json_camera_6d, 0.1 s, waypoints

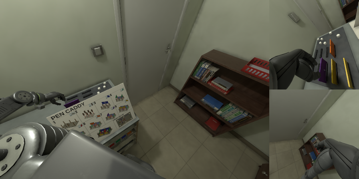R 429 -118 253, 0 66 75, 39 -69 61, 81, tips 13 -10 103, 18 89 104, 3 90 105, -11 90 102, -24 88 86. L -505 85 620, 0 61 79, -31 75 -58, 20, tips 12 -23 105, 18 -56 105, 4 -56 105, -10 -56 102, -23 -58 91. Base. Head 23 49. Camera 675, 0 -66 -75
{"right": {"position": [0.429, -0.118, 0.253], "rotation": [-0.921, -0.293, 0.257, 0.389, -0.692, 0.608], "gripper": 0.081, "thumb": [0.013, -0.010, 0.103], "index": [0.018, 0.089, 0.104], "middle": [0.003, 0.090, 0.105], "ring": [-0.011, 0.090, 0.102], "little": [-0.024, 0.088, 0.086]}, "left": {"position": [-0.505, 0.085, 0.620], "rotation": [0.952, 0.241, -0.189, -0.306, 0.753, -0.582], "gripper": 0.020, "thumb": [0.012, -0.023, 0.105], "index": [0.018, -0.056, 0.105], "middle": [0.004, -0.056, 0.105], "ring": [-0.010, -0.056, 0.102], "little": [-0.023, -0.058, 0.091]}, "base": [0.000, 0.000, 0.000], "head": [0.400, 0.850]}

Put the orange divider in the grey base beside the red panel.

{"right": {"position": [0.429, -0.118, 0.253], "rotation": [-0.921, -0.293, 0.256, 0.389, -0.692, 0.608], "gripper": 0.081, "thumb": [0.013, -0.010, 0.103], "index": [0.018, 0.089, 0.104], "middle": [0.003, 0.090, 0.105], "ring": [-0.011, 0.090, 0.102], "little": [-0.024, 0.088, 0.086]}, "left": {"position": [-0.501, 0.077, 0.631], "rotation": [0.986, 0.137, -0.092, -0.164, 0.776, -0.609], "gripper": 0.020, "thumb": [0.012, -0.023, 0.105], "index": [0.018, -0.056, 0.105], "middle": [0.004, -0.055, 0.106], "ring": [-0.010, -0.056, 0.102], "little": [-0.023, -0.057, 0.091]}, "base": [0.000, 0.000, 0.000], "head": [0.400, 0.850]}
